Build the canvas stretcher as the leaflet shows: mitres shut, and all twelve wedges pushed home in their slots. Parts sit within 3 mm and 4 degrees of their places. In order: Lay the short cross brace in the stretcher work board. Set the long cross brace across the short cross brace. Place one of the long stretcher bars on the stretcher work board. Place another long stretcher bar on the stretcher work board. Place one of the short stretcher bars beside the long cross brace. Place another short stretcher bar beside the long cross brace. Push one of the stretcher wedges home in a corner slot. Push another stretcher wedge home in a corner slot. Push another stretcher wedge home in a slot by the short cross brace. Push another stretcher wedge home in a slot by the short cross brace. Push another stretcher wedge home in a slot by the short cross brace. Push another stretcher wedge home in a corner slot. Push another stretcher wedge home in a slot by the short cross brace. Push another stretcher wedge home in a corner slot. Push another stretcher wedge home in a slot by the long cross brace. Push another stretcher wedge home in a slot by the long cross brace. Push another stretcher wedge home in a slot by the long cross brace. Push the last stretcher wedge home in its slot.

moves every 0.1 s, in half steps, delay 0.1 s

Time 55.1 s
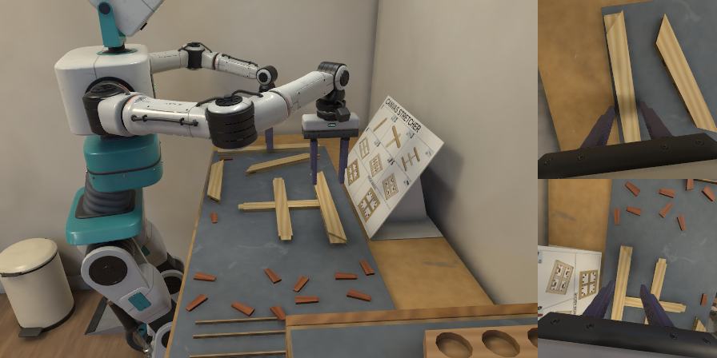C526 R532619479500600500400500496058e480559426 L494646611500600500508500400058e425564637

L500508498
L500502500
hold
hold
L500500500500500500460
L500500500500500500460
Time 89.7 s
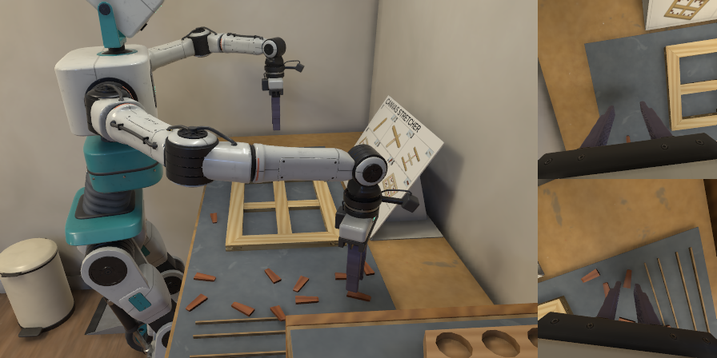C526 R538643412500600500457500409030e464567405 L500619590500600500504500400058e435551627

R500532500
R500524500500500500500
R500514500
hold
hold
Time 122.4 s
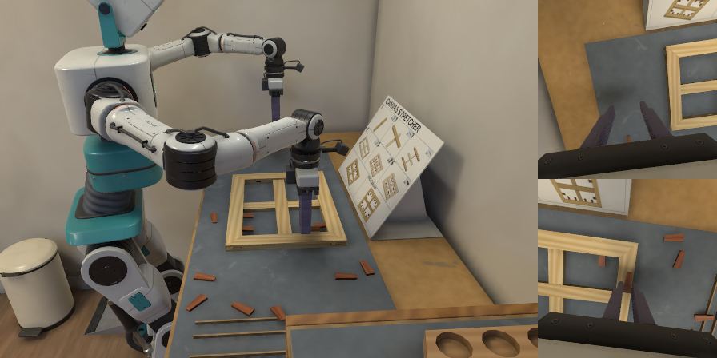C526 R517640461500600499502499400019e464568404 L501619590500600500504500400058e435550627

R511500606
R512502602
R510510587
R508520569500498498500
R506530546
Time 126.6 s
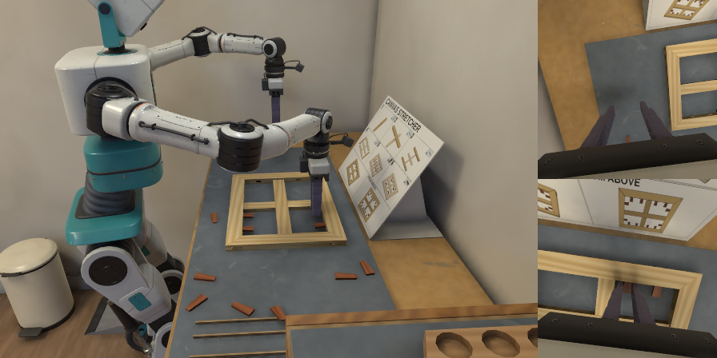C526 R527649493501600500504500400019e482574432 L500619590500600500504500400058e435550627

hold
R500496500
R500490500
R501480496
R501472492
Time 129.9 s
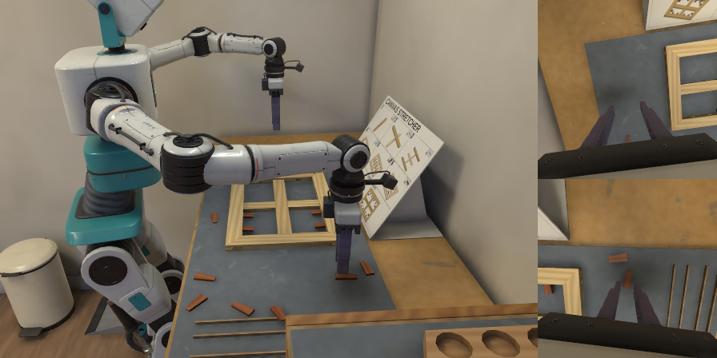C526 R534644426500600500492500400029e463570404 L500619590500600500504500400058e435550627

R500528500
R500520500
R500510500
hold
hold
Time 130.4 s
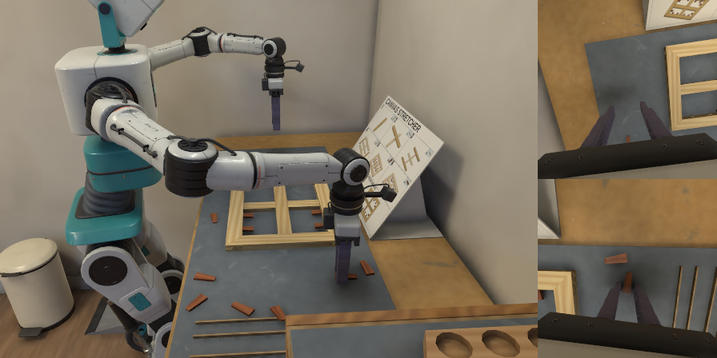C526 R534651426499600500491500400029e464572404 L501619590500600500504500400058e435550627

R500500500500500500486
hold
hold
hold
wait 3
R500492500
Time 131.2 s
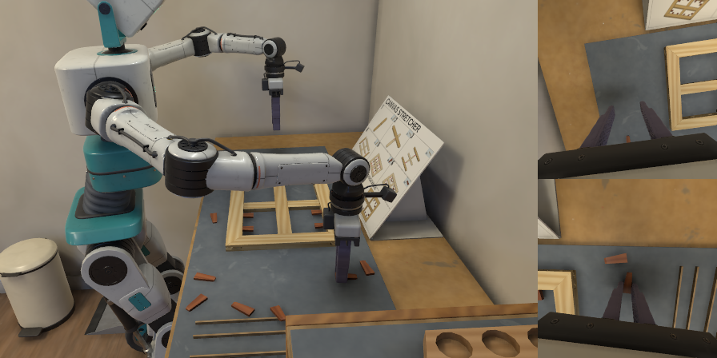C526 R534651426499600500491500400019e464572404 L500619590500600500504500400058e435550627

R500484502
R499472504
R499464508
R496464524
R492468543500498500500e506484503
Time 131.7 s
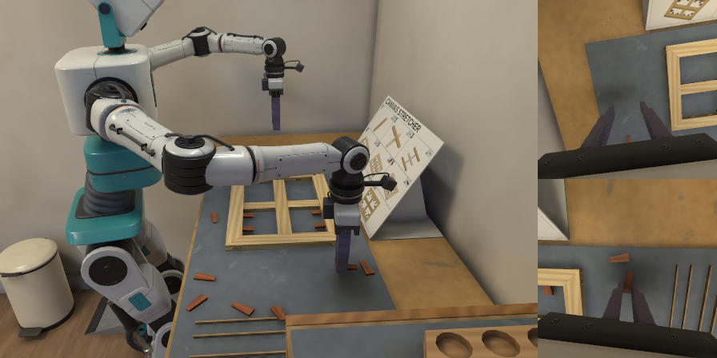C526 R534644428500600500491500400019e463570404 L500619590500600500504500400058e435550627

R490478565
R487488583500496500500
R485496595
R484498601500496500500
R483500603
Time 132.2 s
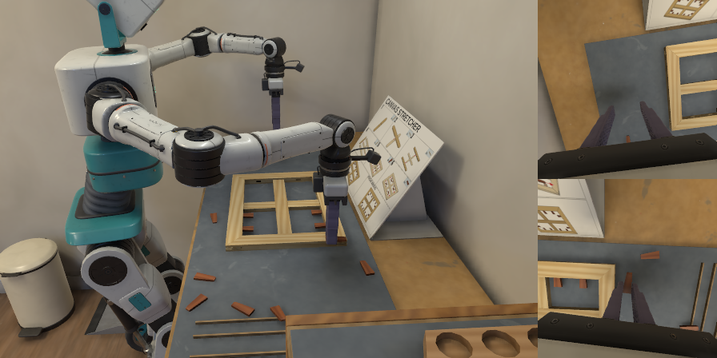C526 R530640449500600500494500400019e467568407 L500619590500600500504500400058e435551627

R483500603502496502500
R483500603502494502500
R483500603
R483500603502496498500
R483500603502496498500
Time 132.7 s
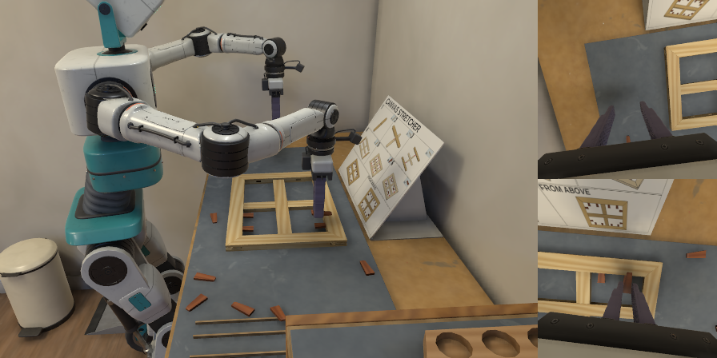C526 R526640478499600500498500400019e476570420 L501619590500600500504500400058e435551627

R484500601500496500500e532498569
R484500601500496500500
R484504597502496500500
R486510587500496500500
R489516571
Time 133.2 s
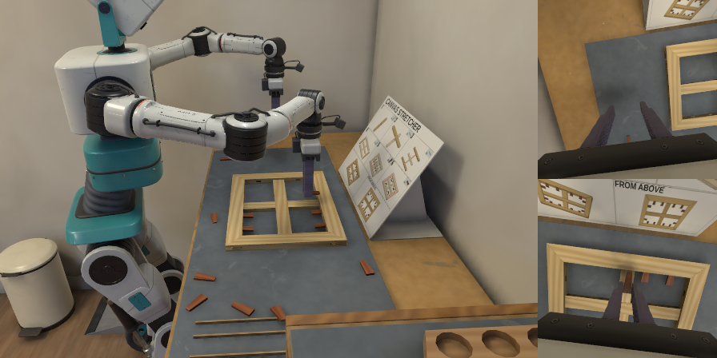C526 R521640506499600500502500400019e484571439 L500619590500600500504500400058e435550627

R490526553502498498500
R495534530
R499536514
R499532504
R500526502
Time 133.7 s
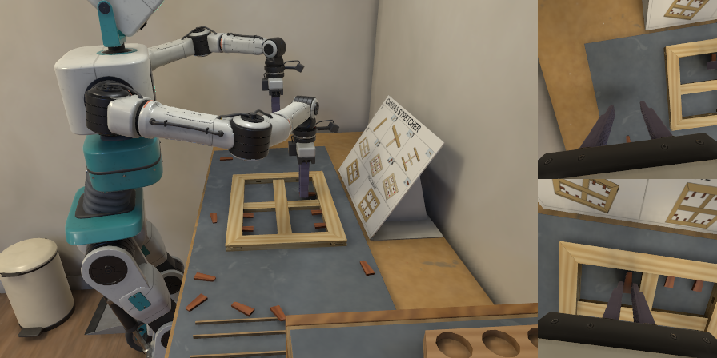C526 R520648516500600500503500400019e486575449 L501619590500600500504500400058e435550627

R500514500
R500506500
hold
R500504500
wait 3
R500496500498500500509
R500488498
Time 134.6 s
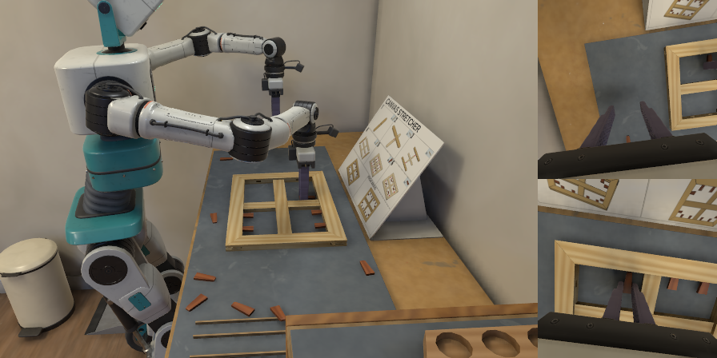C526 R520651516500600501503501400019e486577449 L500619590500600500504500400058e435550627

R502488498500500500500
hold
R506500501
R508500501
R508500501
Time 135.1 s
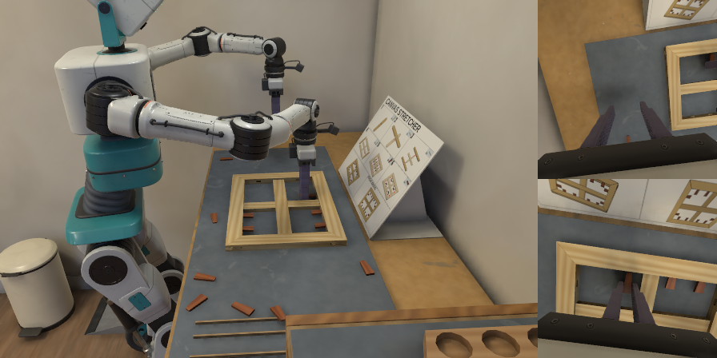C526 R520649516500600500503500400019e486576450 L500619590500600500504500400058e435550627

R510500500
R512500500
R514500501
R516500501
R514498501
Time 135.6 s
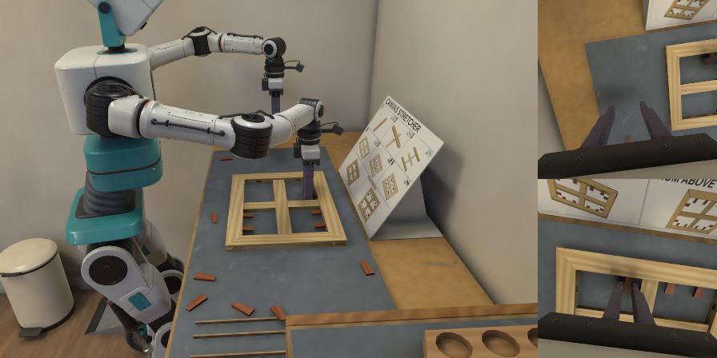C526 R524649516500600500503500400019e486576452 L500619590500600500504500400058e435550627

R510498502
R506500501
hold
hold
hold
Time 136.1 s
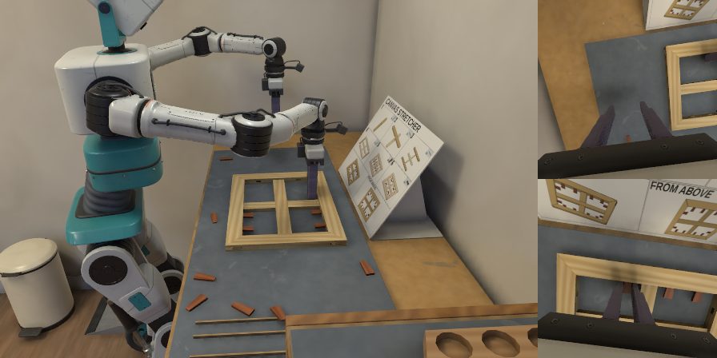C526 R526649517500600500503500400019e486576453 L500619590500600500504500400058e435550627

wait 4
R502500500500500500511
hold
R500500500
hold
hold
hold
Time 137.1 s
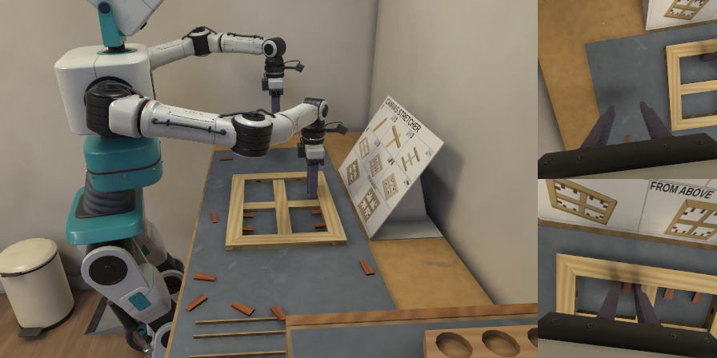C526 R526649517500600500503500400030e486576453 L500619590500600500504500400058e435550627

R500496500
R500488500
R501478496500498500500
R502470488500494500500
R509466473500484500500
R515470454500472500500
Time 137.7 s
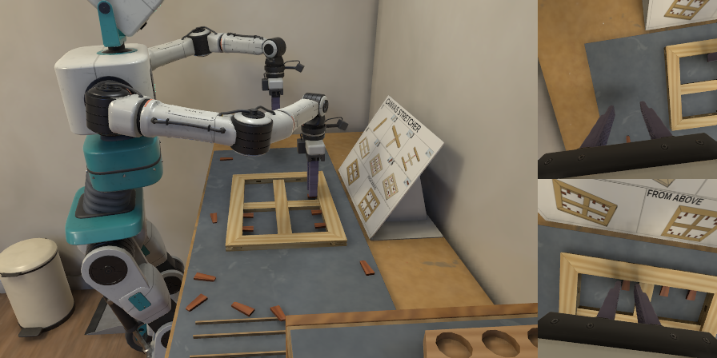C526 R526645515500600500506500400030e487573452 L500619590500600500504500400058e435550627

R519480432500460502500
R525490411500450502500
R529496400500442500500
R529498398500440500500
R529500398500440500500
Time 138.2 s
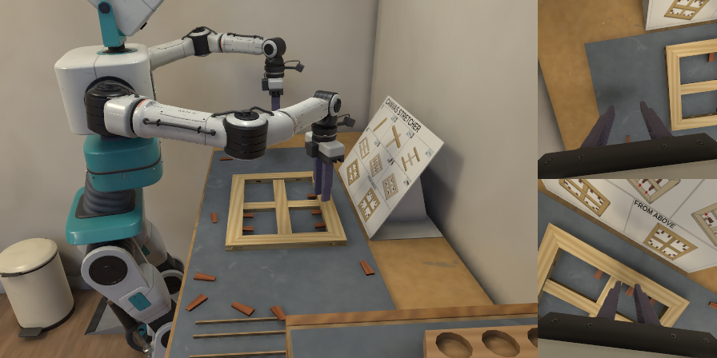C526 R532640495500600500545500411030e484570437 L501619590500600500504500400058e435550627

R531500396500438500500
R529502396500438500500
R529500396500438500500
R529500396500438500500
R529500396498438500500
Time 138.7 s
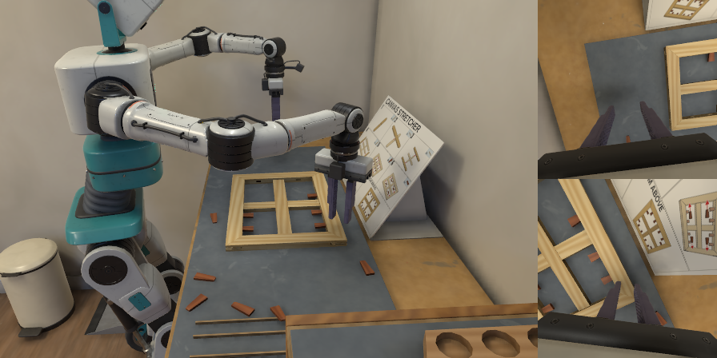C526 R540640466500600500587501451030e478569423 L500619590500600500504500400058e435550627

R529502398498440500500
R531502400500442500500
R526504411500448500500
R519508430498456498500
R513510454498470498500
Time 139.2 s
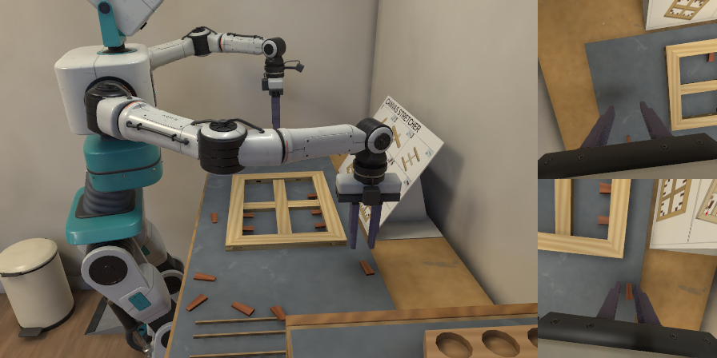C526 R548640438499600501600501505030e476569419 L501619590500600500504500400058e435550627

R509510475498484500500
R504508491
R501504496500498500500
hold
hold
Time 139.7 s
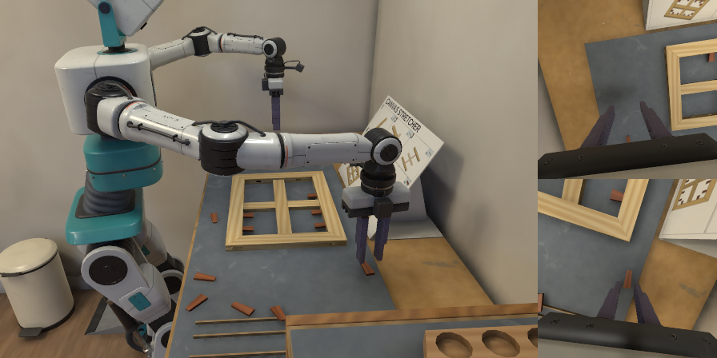C526 R550642431500600500598500520030e476569419 L501619590500600500504500400058e435550627

hold
hold
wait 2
R500508500
R500518500
R500528500498498500500
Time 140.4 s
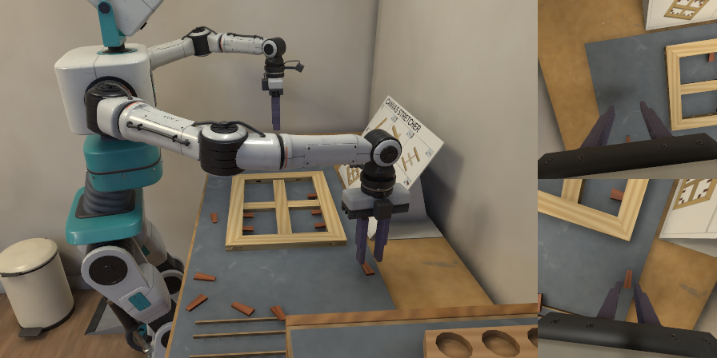C526 R550643431500600500598500520030e476570419 L500619590500600500504500400058e435550627

R502532500
R500528500
R500520500
R500510500
hold
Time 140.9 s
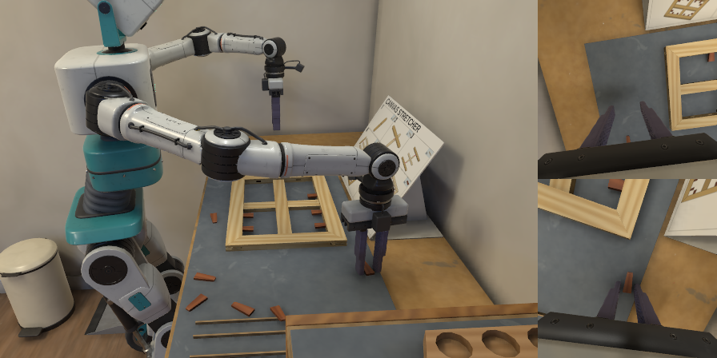C526 R550650431500600499598500521030e476573421 L500619590500600500504500400058e435550627

R500500500
hold
R500500500500500500485
hold
hold
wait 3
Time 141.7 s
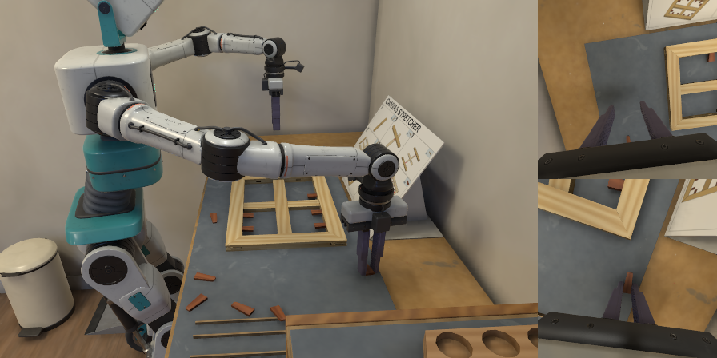C526 R550651431500600499598500521019e476573421 L500619590500600500504500400058e435550627

R500498500
R500492500
R500484500
R499472504500502500500
R498464512500506500500
R493462527500512500500
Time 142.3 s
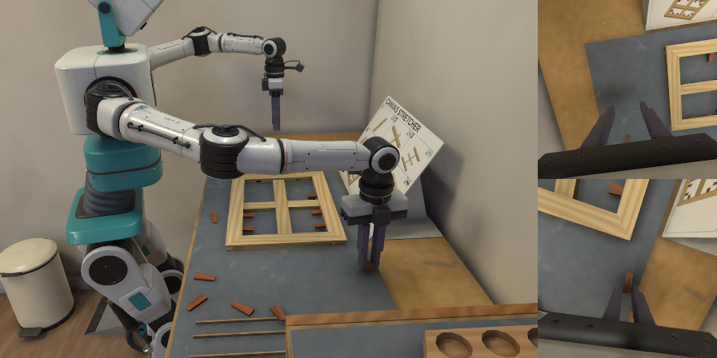C526 R550646431500600499598500520019e476571420 L501619590500600500504500400058e435550627

R486468544500522500500
R479478567500534500500
R474490585502542500500
R470496596502546500500e508492510
R467500600502548502500e509496516
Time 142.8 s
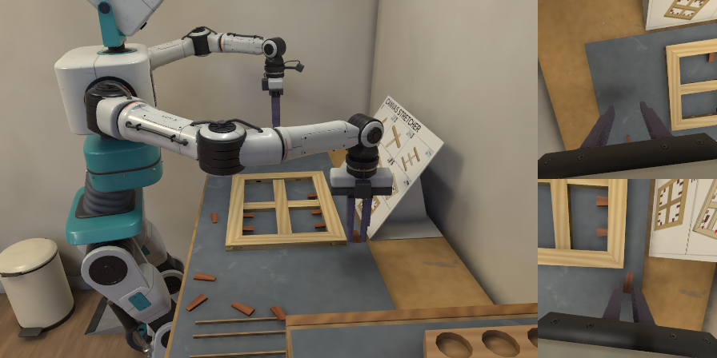C526 R545640449501600499599499490019e475569418 L500619590500600500504500400058e435550627

R469500602502550500500
R469500602502550500500
R467500602500550500500
R467500602500550500500
R469500602502550500500
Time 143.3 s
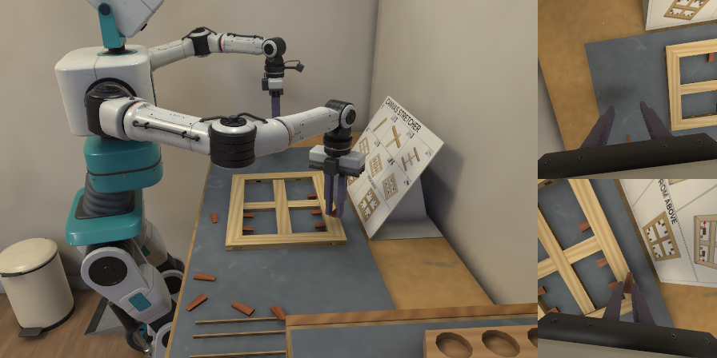C526 R536640477501600499584499445019e480569426 L501619590500600500504500400058e435551627

R469500602502550500500
R469502600500550500500
R469500602502550500500
R469500602502550500500
R469500600500550500500
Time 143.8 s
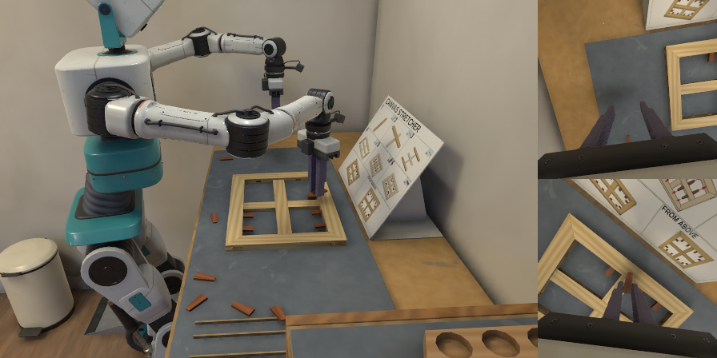C526 R527640506500600500549500413019e485571441 L501619590500600500504500400058e435551627

R470502596500548500500
R471506590502546500500
R476516573502538500500
R484526554500528500500
R490534533500516500500
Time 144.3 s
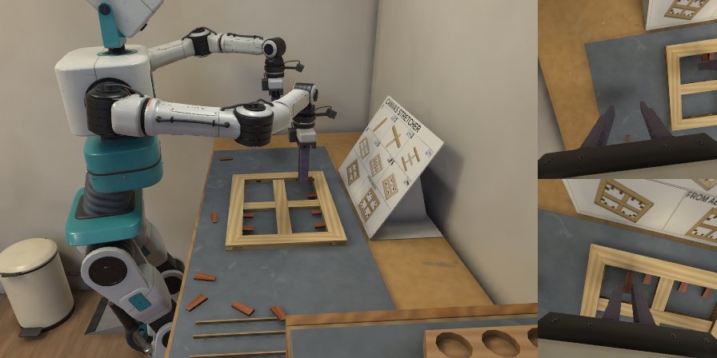C526 R520642530499600500509500400019e487573461 L500619590500600500504500400058e435551627

R495538515500506498500
R499534506502502498500
R500526500
R500516498
R502508500
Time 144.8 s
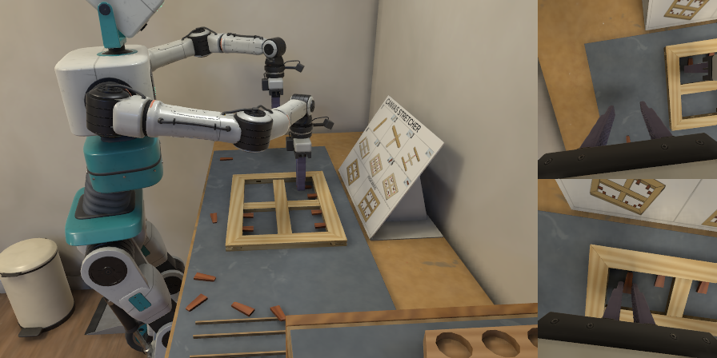C526 R519651533500600501504501400019e486577465 L500619590500600500504500400058e435551627

hold
hold
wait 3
R502496500500498500509
R502490500500496500500
R504490501
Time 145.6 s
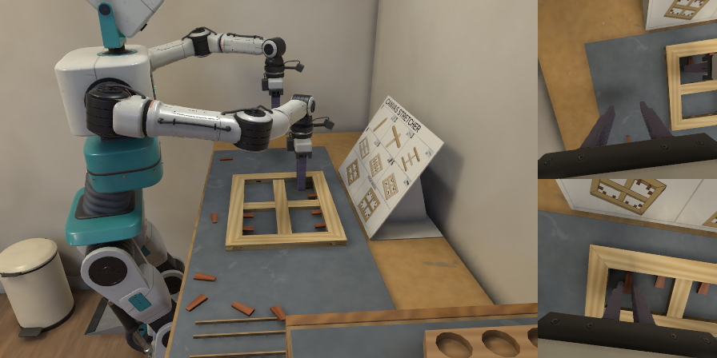C526 R519650533500600501505501400019e486577466 L501619590500600500504500400058e435551627

R506494499
R506498501
R506500501
R508500499
R510500500
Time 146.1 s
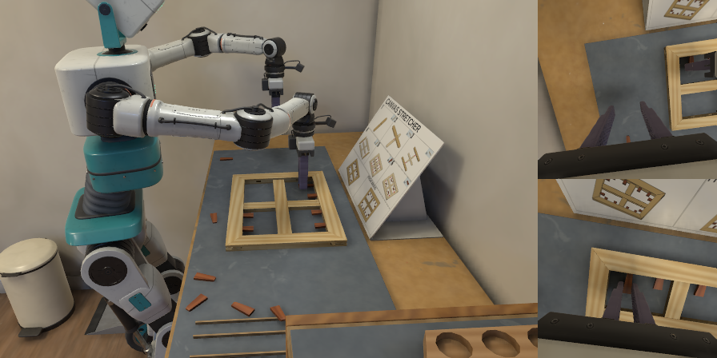C526 R521649533500600500505500400019e486577466 L501619590500600500504500400058e435551627

R512500502
R514500503
R514500501
R514500501500500498500
R510500500
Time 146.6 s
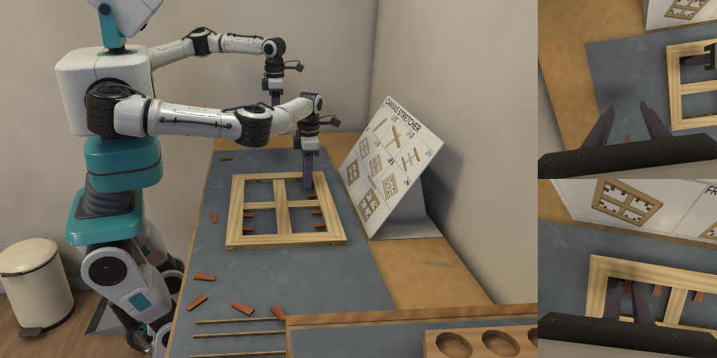C526 R524649533500600501505501400019e486576468 L500619590500600500504500400058e435551627

R506500499
R504500501
hold
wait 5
R500500500500500500511
hold
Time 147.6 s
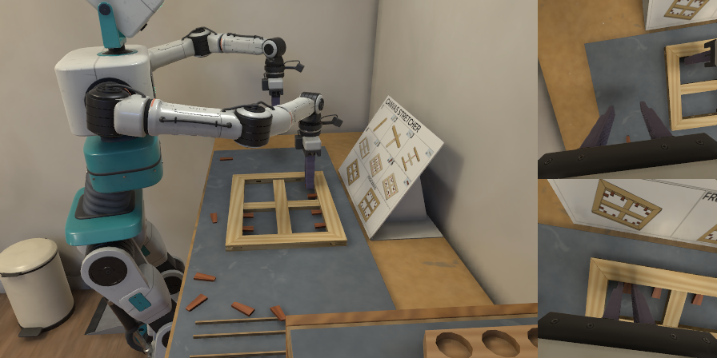C526 R526649533500600501506501400019e486576469 L500619590500600500504500400058e435551627

hold
hold
R500498500
R500492500
R500480500
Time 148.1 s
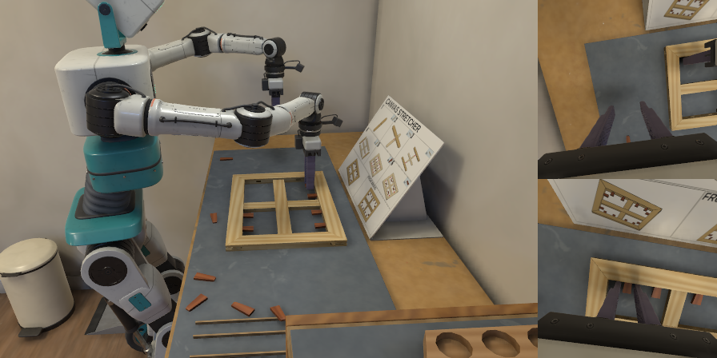C526 R526649534500600501506501400030e486576469 L500619590500600500504500400058e435551627

R500470500
R500458500
R500444500
R500432498
R500426500
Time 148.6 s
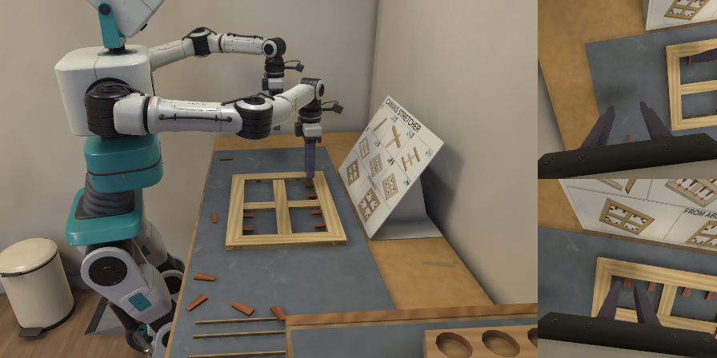C526 R526637534501600501506501400030e487571468 L501619590500600500504500400058e435551627

R500428500
R500438500498500502500
R500452500
R500466500
R500480500
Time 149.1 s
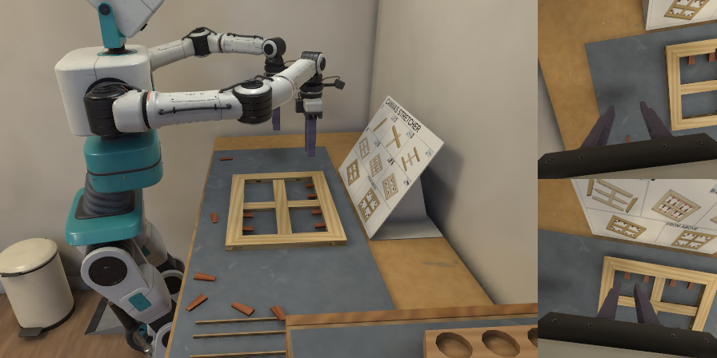C526 R526620533500600500505500400030e487562469 L500619590500600500504500400058e435551627

hold
hold
hold
B496500502
B484500506
B471500509
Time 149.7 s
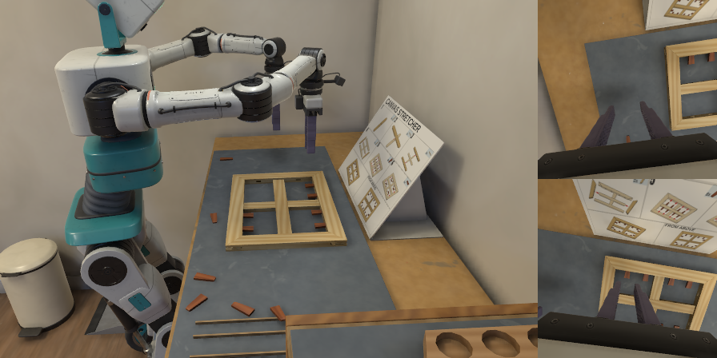C526 R525619534500600500506500400030e487561470 L500619590500600500504500400058e434551627

B467500511
B474500509
hold
hold
hold
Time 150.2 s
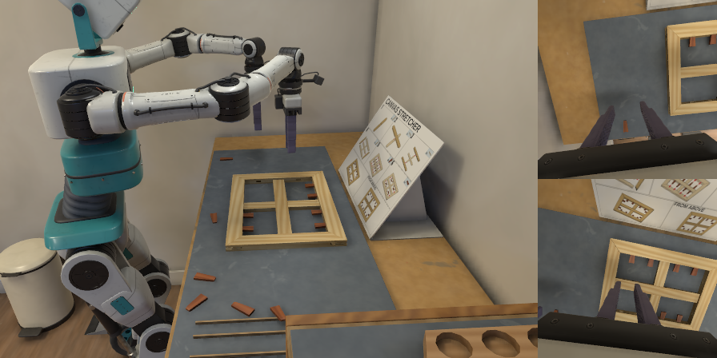C526 R511618534500600500509500400030e475561469 L484618590501600500507500400058e418551625

hold
hold
hold
hold
R496502489500498500500
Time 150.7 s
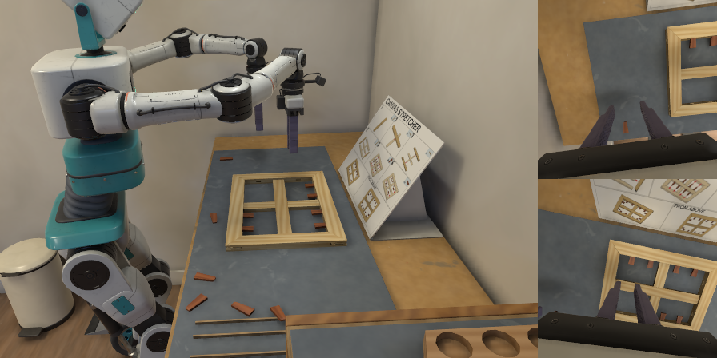C526 R512619534500600500509500400030e476561469 L486619590500600500507500400058e419551625

R489504474500496500500
R480508454500492500500
R473510436500488500500
R466514421500484502500
R460516409500482502500
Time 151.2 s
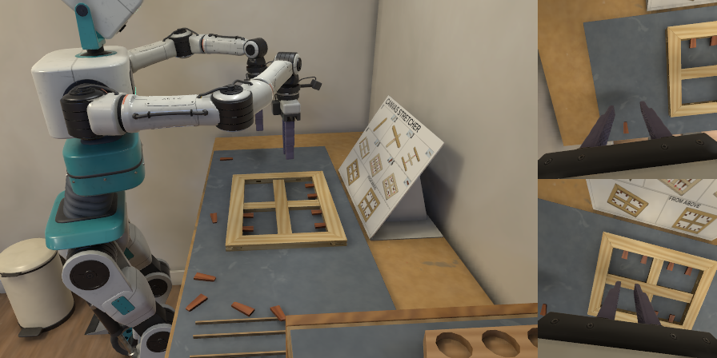C526 R508620525501600500515500401030e477563457 L486619590500600500507500400058e419551625

R459516403500482502500
R459516403500482502500
R459516403500482502500
R457516403500480502500
R457516403498480502500
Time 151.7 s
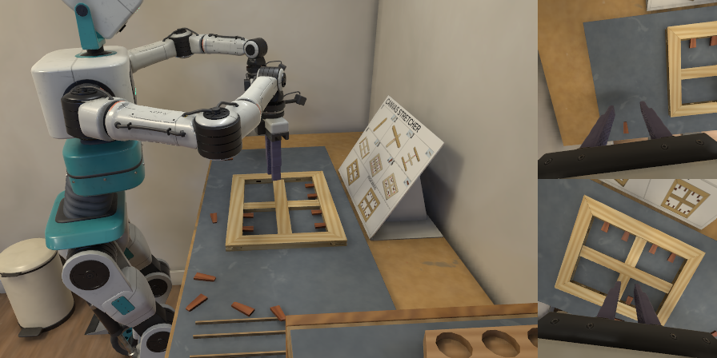C526 R497625499501600500532500405030e471566428 L486619590500600500507500400058e419551625

R457516403498482502500
R459516403500482502500
R459516401500480502500
R459516403498480502500
R459516405498482502500
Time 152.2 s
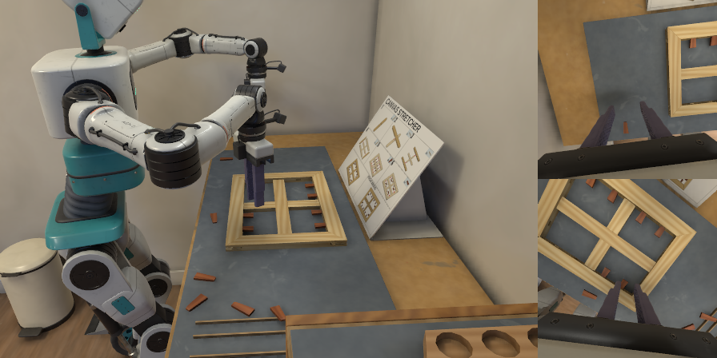C526 R485629471501600501549500413030e454567402 L486619590500600500507500400058e419551625

R459516403500482502500
R459516403500482502500
R457516405500482502500
R457516405500482500500
R459516403498482500500
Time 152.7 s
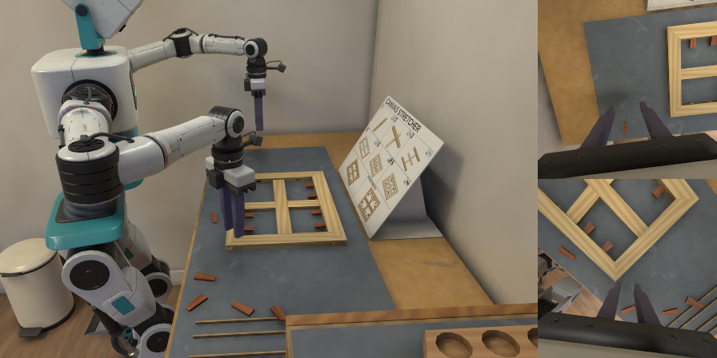C526 R473634444500600500564500423030e427563385 L486619590500600500507500400058e419551625

R459516403498482502500e398482479
R460518407500482502500e401482488
R463518414500482500500e415480499
R469518427498486500500
R477518447500490500500
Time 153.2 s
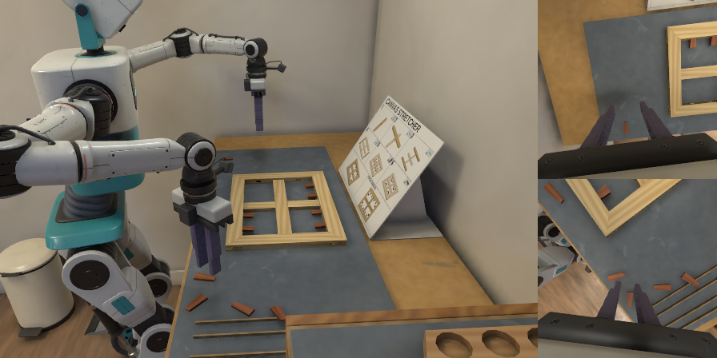C526 R461639418500600500576500435030e398556380 L485619590500600500507500400058e419551625

R486514467500494502500
R493510484
R497506493498498500500
hold
R500500500500500500500
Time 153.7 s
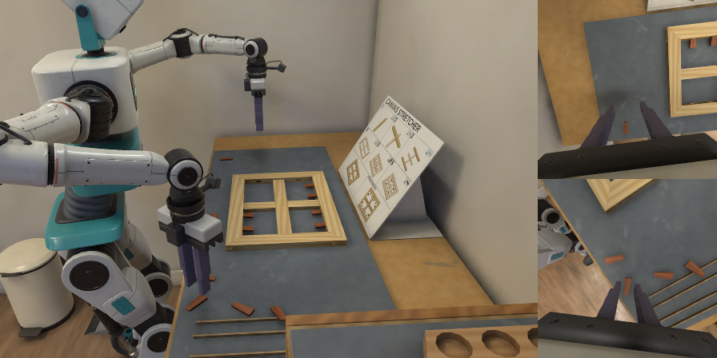C526 R458642410500600500580500440030e392554381 L486619590500600500507500400058e419551625

hold
hold
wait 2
R502508500
R500518500
R500530500
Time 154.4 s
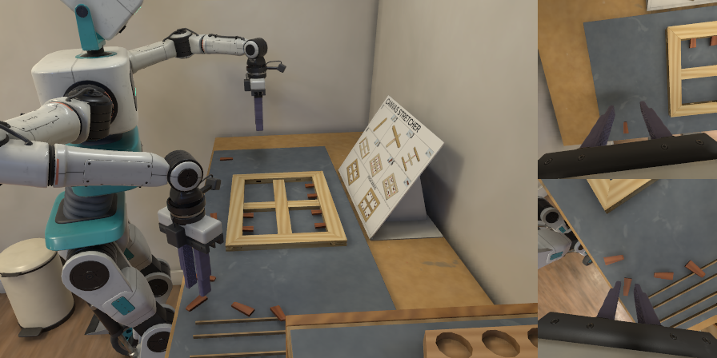C526 R458643410500600500580500440030e392554381 L485619590500600500507500400058e419551625

R500536500
R500530500
R500520500
R500510500
hold
